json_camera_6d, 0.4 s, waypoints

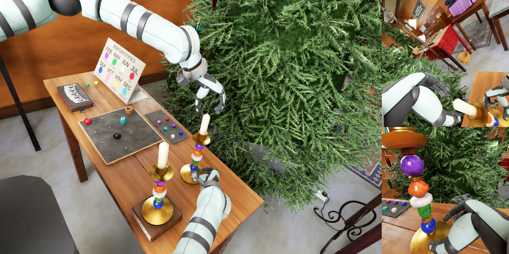R 30 165 781, -59 1 81, 76 -32 56, 30, tips 13 10 104, 13 69 106, 5 37 56. L 50 -51 630, -13 75 65, -98 0 -21, 41, tips 12 -13 105, 20 -66 106, 6 -66 105. Base. Camera 662, 15 -75 -64
{"right": {"position": [0.030, 0.165, 0.781], "rotation": [-0.266, -0.947, -0.181, 0.764, -0.321, 0.559], "gripper": 0.030, "thumb": [0.013, 0.010, 0.104], "index": [0.013, 0.069, 0.106], "middle": [0.005, 0.037, 0.056]}, "left": {"position": [0.050, -0.051, 0.630], "rotation": [0.157, 0.659, -0.735, -0.979, 0.004, -0.206], "gripper": 0.041, "thumb": [0.012, -0.013, 0.105], "index": [0.020, -0.066, 0.106], "middle": [0.006, -0.066, 0.105]}, "base": [0.000, 0.000, 0.000]}

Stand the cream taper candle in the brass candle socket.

{"right": {"position": [0.068, 0.187, 0.737], "rotation": [-0.264, -0.947, -0.183, 0.763, -0.321, 0.560], "gripper": 0.045, "thumb": [0.013, 0.000, 0.104], "index": [0.013, 0.079, 0.105], "middle": [0.005, 0.037, 0.062]}, "left": {"position": [-0.010, -0.067, 0.595], "rotation": [0.155, 0.660, -0.736, -0.979, 0.000, -0.206], "gripper": 0.042, "thumb": [0.012, -0.013, 0.105], "index": [0.020, -0.066, 0.106], "middle": [0.006, -0.066, 0.105]}, "base": [0.000, 0.000, 0.000]}
